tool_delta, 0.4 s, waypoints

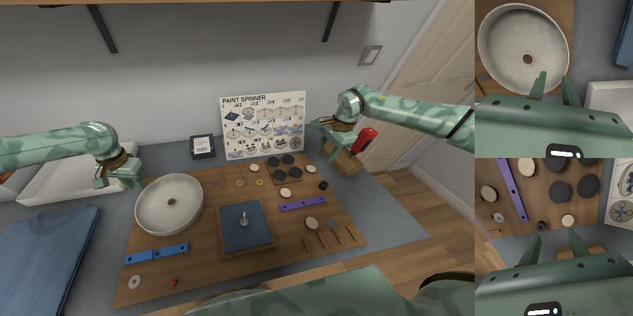R 331 426 420, 0 100 -1, -26 1 97, 52. L -344 458 296, 0 100 -2, -100 1 9, 30. Base. Head -12 47. Camera 603, 0 73 68, 100 0 0

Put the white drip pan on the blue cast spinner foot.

R493506508499500506500 L473545576499499507500 B500500500
